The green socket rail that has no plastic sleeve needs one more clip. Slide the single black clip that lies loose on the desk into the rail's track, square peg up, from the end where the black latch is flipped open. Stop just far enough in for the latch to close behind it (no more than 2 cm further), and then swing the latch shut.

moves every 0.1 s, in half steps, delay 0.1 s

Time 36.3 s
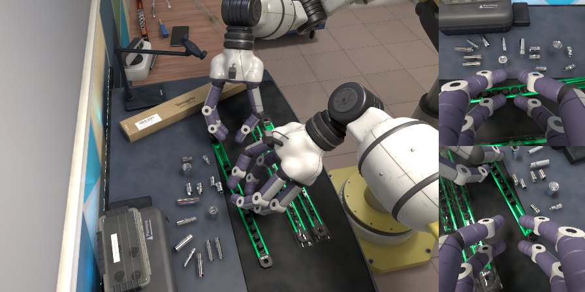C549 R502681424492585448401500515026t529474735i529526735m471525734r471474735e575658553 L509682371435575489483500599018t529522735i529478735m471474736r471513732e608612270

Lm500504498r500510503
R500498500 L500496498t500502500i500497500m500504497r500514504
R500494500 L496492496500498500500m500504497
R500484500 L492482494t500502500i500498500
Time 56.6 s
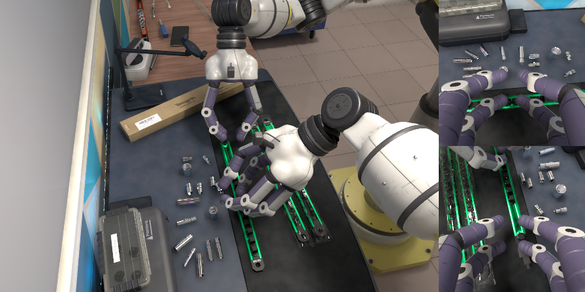C549 R502682425499584445400500501026t529474735i529525735m471526734r471474734e574656554 L504679369434575493490500600018t529522734i529478735m471479734r471521734e611609268

R500506496
R500506496 Lm500483505r500518505
R500506494500500500500
hold
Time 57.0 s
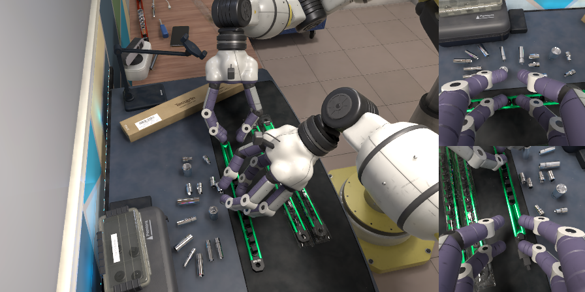C549 R502683425499584446400500502026t529474735i529525735m471526734r471474734e574656554 L504679369434575493490500600018t529522734i529478735m471479734r471521734e611609268

Rm500501501
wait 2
R500504494 Lm500482505
R500506490 Lr500519505
R500506488m500502501
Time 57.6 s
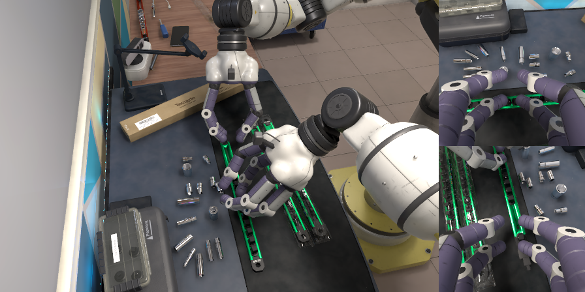C549 R502683425499584446400500502026t529474735i529525735m471525734r471474734e574656554 L504679369434575493490500600018t529522734i529478735m471479734r471521734e611609268

R502506486
R504506484m500503502
R504506484m500504502 L500520502
Lr500520505
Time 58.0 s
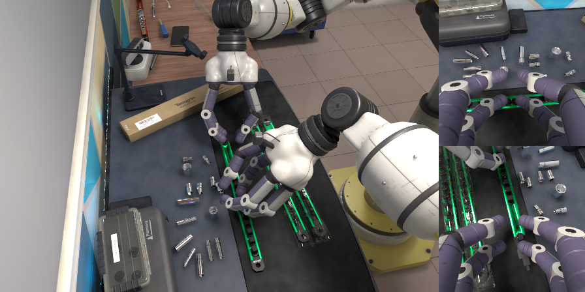C549 R502683424498585447400500503026t529474735i529525735m471524733r471474734e574656553 L504679368434575493490501599018t529522734i529478735m471478734r471521734e611609268

R504506486m500504503
hold
Rm500504503 L500520502r500521506
Lr500522506
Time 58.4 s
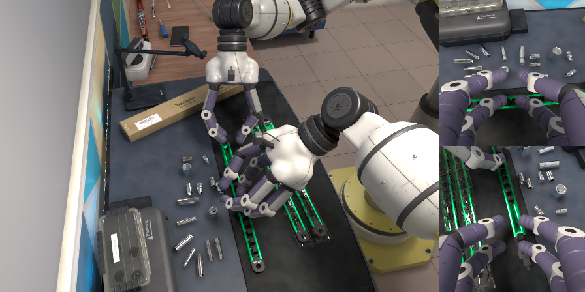C549 R502683423498585447400499502026t529474735i529525735m471527735r471474734e573656552 L504679368434575493490501599018t529522734i529478735m471478735r471520734e611609268

hold
L500520502r500522506
R500506496m500501500e506508494 Lr500523506
R502506490
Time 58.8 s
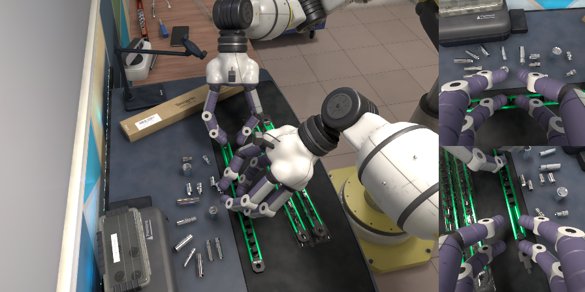C549 R503683423499584446400499502026t529474735i529525735m471527736r471474734e574656552 L504679368434575493490501599018t529522734i529478735m471478734r471520734e611609268

R502506482
R504504474 Lr500524506
R506504470 L500520504
R508502464m500501501 Lm500484505r500525506
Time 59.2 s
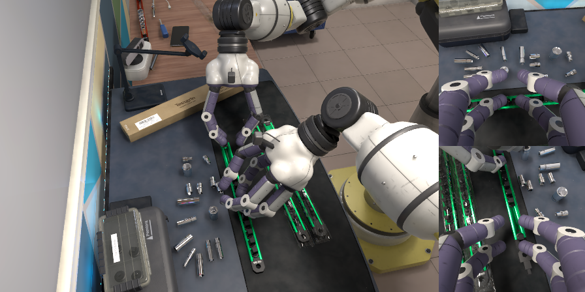C549 R502683422498585447400500503026t529474735i529525735m471527734r471474734e574656550 L504679368434575492490501599018t529522734i529478735m471477735r471520734e611609268

R509502462m500500501
R510504466 Lm500486505r500527507
R508504472m500498500 Lr500528507
R506504474m500497500 L500520506m500487505
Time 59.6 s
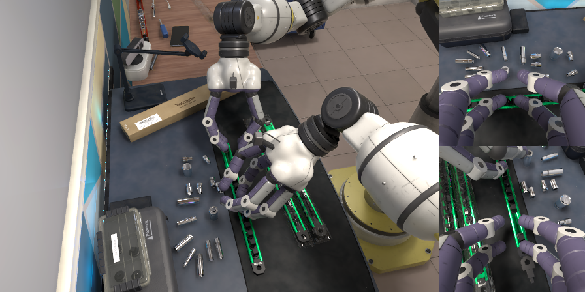C549 R504683416499585447400500502026t529474735i529525735m471529735r471474734e573655547 L504679368434575492490501599018t529522734i529478735m471476735r471519734e611609268

R504504474m500496500 Lr500529507
R504504482 Lr500530507
Rm500495499 Lm500488504
Lr500531507
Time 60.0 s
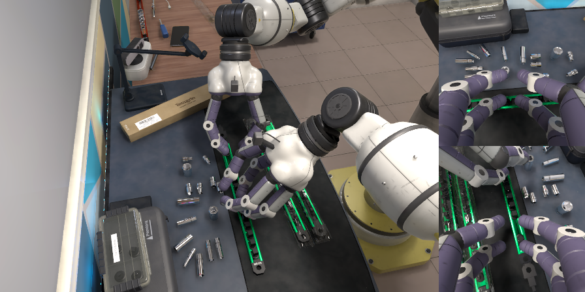C549 R504683413498585447400499502026t529474735i529525735m471528736r471474734e573654544 L504679368434575492490502599018t529522734i529478735m471477735r471519734e611609268

Rm500494499
Rm500494499 Lm500488504r500532507
R504506496496498498500 Lm500489504
R502506500494496498500m500493498 Lr500533507
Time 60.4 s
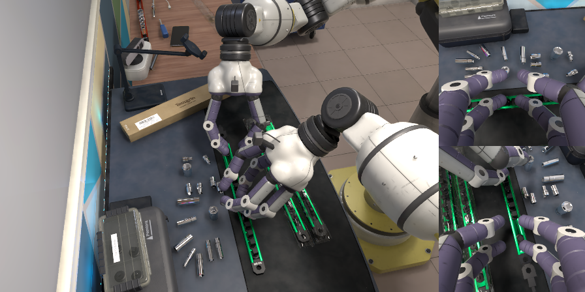C549 R504683413498584446400499502026t529474735i529525735m471528735r471474734e573654545 L504679368434575492490501599018t529522734i529478735m471477735r471519734e611609268

R502504504494496498500
R500504508494496498500e508516506 Lm500489504r500533507
R500504510492496498500m500492498 Lr500533507
R498504512492496498500
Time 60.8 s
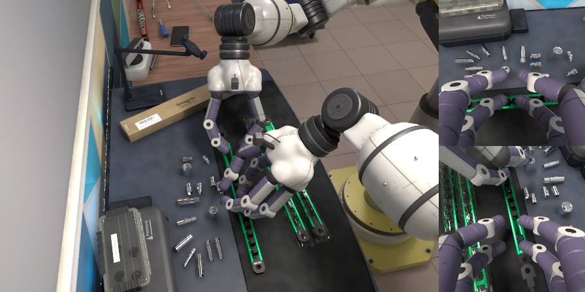C549 R504683414499582443400499500026t529474735i529525735m471527735r471474734e574656546 L504679368434575493490501600018t529522734i529478735m471478735r471521734e612609268

R498502512494496498500m500493498
R498500512494496498500m500495498 L500520506502498502500r500533507
R498500510494496498500m500497498
R496502508
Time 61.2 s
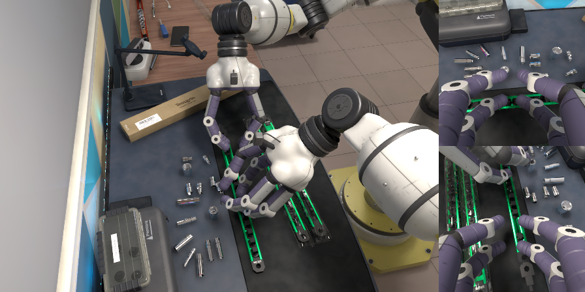C549 R504683416501580440400500497026t529474735i529525735m471521733r471474734e575658549 L504679368434574493490501600018t529522734i529478735m471479735r471522734e612609268

Rm500504501
Rm500505502 Lm500486504
R500502500500500500500m500505502
hold
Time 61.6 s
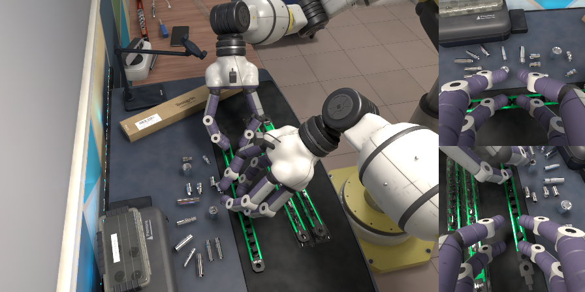C549 R504683417502579439400500496026t529474735i529525735m471523734r471474734e576659550 L504679368434574493490501600018t529522734i529478735m471480734r471522734e612609268

Lm500485504
R500502498 Lr500531507
R504502496
R504502490
R504502484 Lm500484504
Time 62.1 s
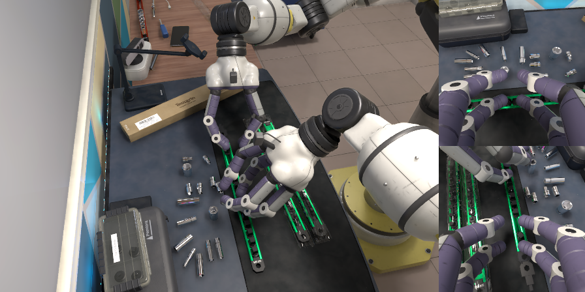C549 R504683417502579439400500496026t529474735i529525735m471525735r471474734e576659550 L504679368434574493490501600018t529522734i529478735m471479734r471522734e612609268

R504502482
R506502482
R506504484 L498520506
hold
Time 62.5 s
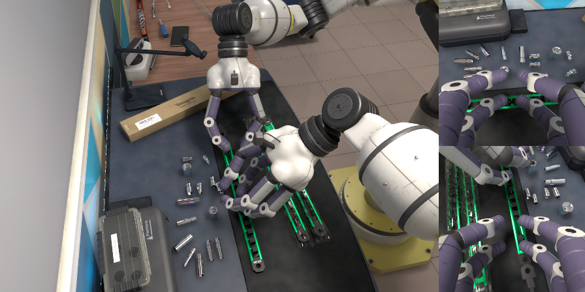C549 R504683415501580439400499498026t529474735i529525735m471528735r471474734e575658549 L504679368434574493490501600018t529522734i529478735m471479734r471521734e612609268

Rm500497500 Lm500485505
R504504488 Lm500485505
Rm500496500 Lr500533508
R506504486
R508504484m500496500 L498520504
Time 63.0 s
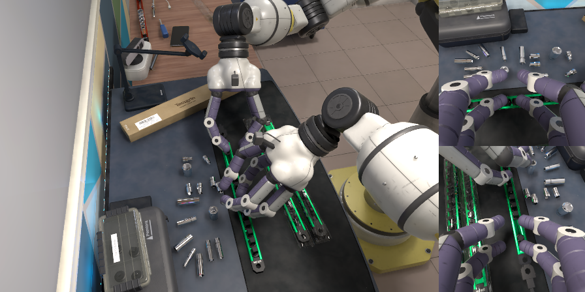C549 R504683415501580440400499498026t529474735i529525735m471528735r471474734e575658549 L504679368434575493490501600018t529522734i529478735m471479734r471521734e611609268

R508506480m500495500
R508506480
R508506480m500494499
hold
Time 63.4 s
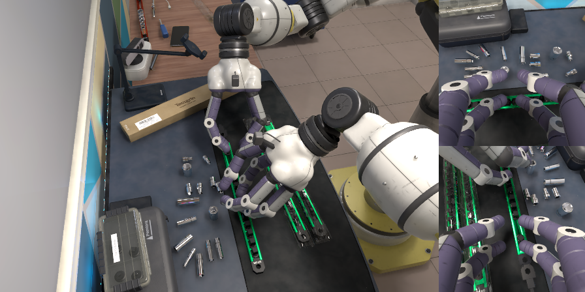C549 R504683414500580440400499498026t529474735i529525735m471528735r471474734e575658548 L504679368434575493490501600018t529522734i529478735m471478735r471521734e611609268

hold
R510506480m500494499 Lr500534507
R512506476m500493500 Le496502502
Lr500535508
hold
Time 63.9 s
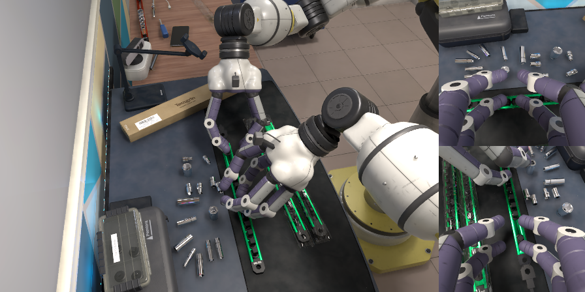C549 R504683414500580441400499499026t529474735i529525735m471527734r471474734e575658548 L504679368434575492490501600018t529522734i529478735m471478735r471521734e611609268

Lm500486504r500536508
Rm500493499
Rm500492499 L498520508r500537508
R510510480 Lm500487504
R510514480 Lr500538508
R510516480
R512518480 Lr500539508
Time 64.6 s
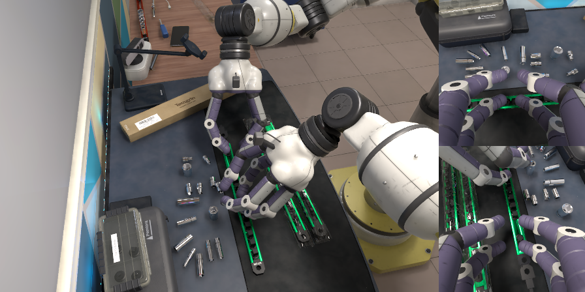C549 R504683414499581441400498499026t529474735i529525735m471526734r471474734e575658548 L504679368434575492490502600018t529522734i529478735m471477735r471520734e611608268

R512518478 Lm500488503
R514520474
R514520472 Lr500540508
R516520470m500493500
